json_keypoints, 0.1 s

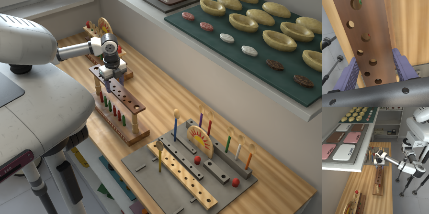R 588 156 228, 0 0 -100, 98 -20 0, 58. Base. Camera -81 -675 1101, 55 47 -69, 65 -76 0
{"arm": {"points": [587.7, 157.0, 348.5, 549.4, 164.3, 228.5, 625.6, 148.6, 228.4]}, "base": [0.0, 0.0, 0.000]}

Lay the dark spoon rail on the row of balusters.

{"arm": {"points": [600.2, 183.8, 339.2, 567.1, 190.7, 219.2, 633.5, 177.2, 219.3]}, "base": [-0.1, 0.0, 0.000]}
